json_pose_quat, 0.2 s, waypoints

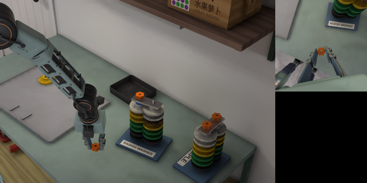R 443 -114 130, 21 17 -96, 64 -77 0, 32. Base. Camera -165 -939 1116, 57 57 -59, 71 -70 0
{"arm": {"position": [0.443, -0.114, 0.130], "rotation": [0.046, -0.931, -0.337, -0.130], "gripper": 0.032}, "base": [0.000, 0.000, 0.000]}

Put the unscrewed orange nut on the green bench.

{"arm": {"position": [0.442, -0.113, 0.086], "rotation": [0.053, -0.900, -0.413, -0.127], "gripper": 0.001}}
